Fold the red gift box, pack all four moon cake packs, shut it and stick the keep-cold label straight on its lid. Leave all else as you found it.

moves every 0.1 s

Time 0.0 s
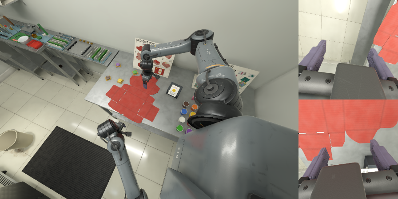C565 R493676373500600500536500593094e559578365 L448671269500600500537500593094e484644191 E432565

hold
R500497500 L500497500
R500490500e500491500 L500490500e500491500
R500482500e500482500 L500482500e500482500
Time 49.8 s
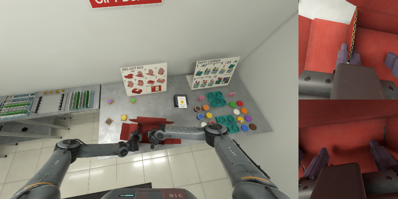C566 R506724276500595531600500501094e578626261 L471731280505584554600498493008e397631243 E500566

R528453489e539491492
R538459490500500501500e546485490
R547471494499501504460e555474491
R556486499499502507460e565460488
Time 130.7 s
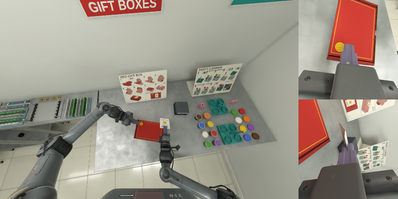C566 R524694281510542590505409542000e580644188 L474699289569570480485486402000e389625245 E500566

R454506483500503500500e445506481
R454506484500502500500e447501483
R457506484500501500500e453498486
R473503489
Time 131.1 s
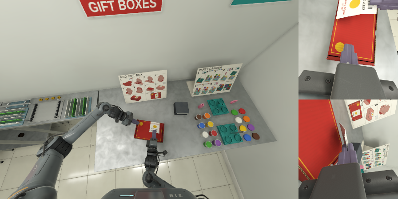C566 R506697275513542590506409542000e557645180 L474699289569570480485486402000e389625245 E500566

hold
hold
hold
R500508501 L509502499
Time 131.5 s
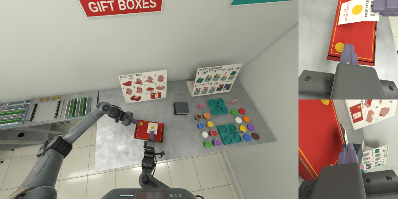C566 R502697273513542590506409542000e555645180 L474699289569570480485486402000e389625245 E500566

R501515500 L518505500
R501518495 L523506500
R499519489 L522506500
R498519489 L520506500
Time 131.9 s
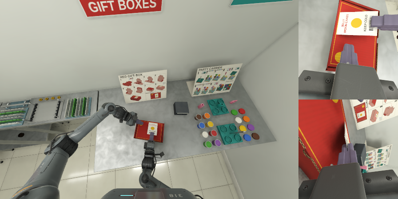C566 R502705271513542590506409542000e553645180 L483702289569570480485486402000e395627247 E500566

R499518492 L521506500
R499516495 L522506500
R499513496 L520506500
R499507498 L512503500
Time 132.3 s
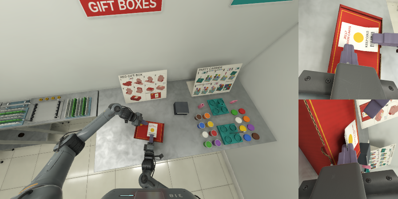C566 R501712268513542590506409542000e550645181 L492704289569570480485486402000e402630249 E500566

R500502499
hold
hold
hold
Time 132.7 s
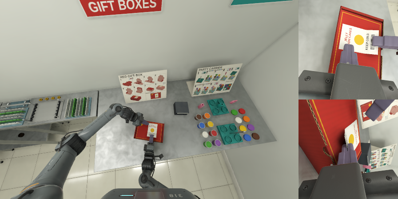C566 R501712268513542590506409542000e549645181 L493704289569570480485486402000e402630249 E500566

L521508497
L540515494
L537516494
L518513498
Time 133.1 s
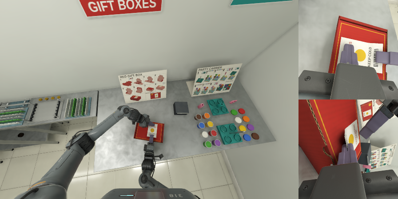C566 R502712268513542590506409542000e549645181 L506710287569570480485486402000e411633250 E500566

L505510499
R499500500500500500513 L502507500
R500498501 L500504500
R500496501
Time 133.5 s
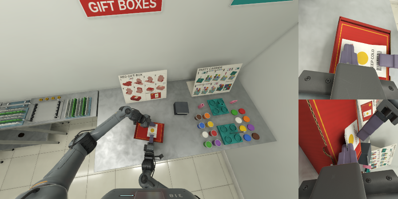C566 R501712268513543589506410542004e550645181 L507712287569570480485487402000e414633251 E500566

R500496501
hold
R499500499
R499500498
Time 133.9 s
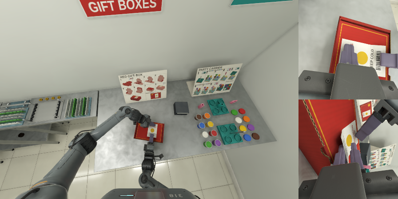C566 R501711268513542590506409542013e550645180 L507712287569569480485487402000e414633251 E500566

R498498486
R496499472500500500487e495492479
R495507467e490491478
R495515471
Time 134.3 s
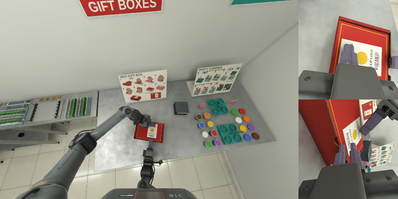C566 R500712258513541590506409541011e548642174 L507712287569569480485487402000e414633251 E500566

R498522484
R500529492
R501526499
R501525500
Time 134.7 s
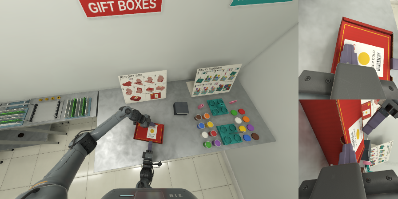C566 R499715257514536592506407536000e542642175 L507712287569569480485487402000e414634250 E500566

R498499498500500500505 L498500498500500500500
hold
R499499501
L500501500
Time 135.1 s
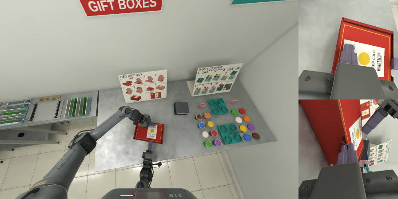C566 R499714256514536592506407535003e542641175 L507711287569569480485487402000e413633250 E500566

hold
R500500498497500501500 L499501499
R499501492494500501500 L497500498499501502500
R499506489493500501500 L497500497
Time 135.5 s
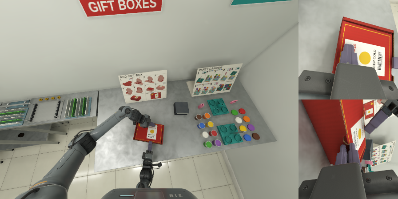C566 R499715254514542590507409542008e544641173 L506711287568570479485486402000e413633251 E500566

R499514492 L498500496
R500516500 L499502496
R500518503 L499503498
R500520504 L499504499
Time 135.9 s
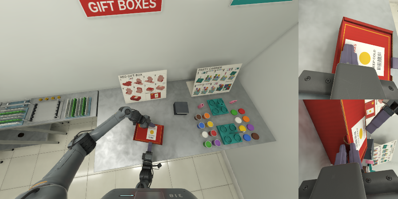C566 R499716254514540591507408539010e542641173 L507712285568570479484486402000e413634250 E500566

R500520503
R498500500500500500500 L498500500500500500500
hold
hold
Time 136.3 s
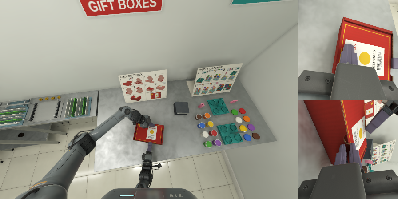C566 R498716253514540591507408539010e542641173 L506711285569570479484486402000e413633250 E500566

hold
hold
hold
R500496501501500500510 L500502500
R500492500 L500503500
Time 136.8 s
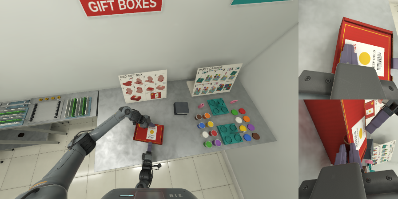C566 R498716253515540590507408540010e542641173 L506711285569570479484486402000e413634250 E500566

R500491496
R499494491
R498497492501500500503e501499501
R499499497501500500490e503503509
